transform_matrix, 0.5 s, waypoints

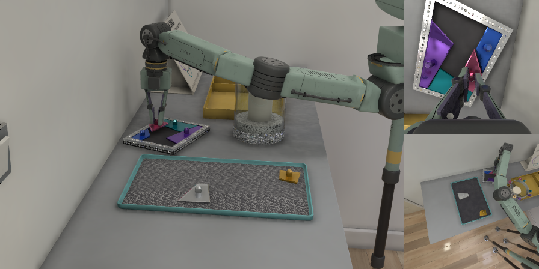R 839 -216 52, 0 0 -100, 96 -28 0, 12. Base. Camera 1052 1535 661, -18 -92 -35, -98 19 2
matrix: 0.277 0.961 -0.002 0.839 0.961 -0.277 -0.001 -0.216 -0.001 -0.002 -1.000 0.052; gripper: 0.012
base: 0.000 0.000 0.000

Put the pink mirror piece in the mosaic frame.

matrix: 0.278 0.961 -0.002 0.839 0.961 -0.278 -0.001 -0.218 -0.002 -0.002 -1.000 0.039; gripper: 0.000
